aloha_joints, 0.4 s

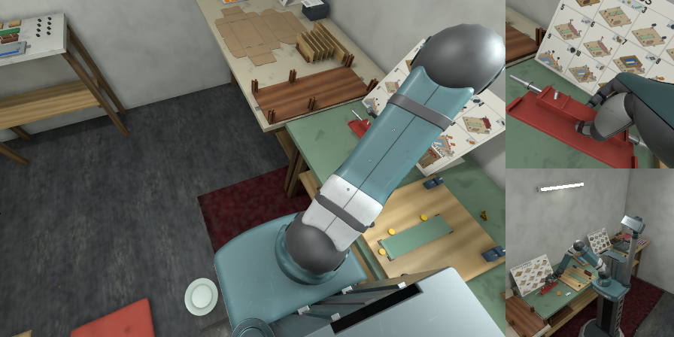R joints 62 38 116 -15 29, 353 -483 61, 32 3 -95, 9 -100 0, 12, tips 16 29 124, 17 66 125, 7 45 63. Torso joints 695. Base. Camera 3 149 766, 47 -18 -87, -35 -94 0
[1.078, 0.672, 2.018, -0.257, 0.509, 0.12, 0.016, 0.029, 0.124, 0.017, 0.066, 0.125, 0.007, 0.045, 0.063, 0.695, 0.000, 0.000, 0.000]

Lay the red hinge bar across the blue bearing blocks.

[1.078, 0.539, 2.033, -0.138, 0.509, 0.00, 0.021, 0.059, 0.112, 0.020, 0.037, 0.114, 0.007, 0.045, 0.063, 0.695, 0.000, 0.000, 0.000]
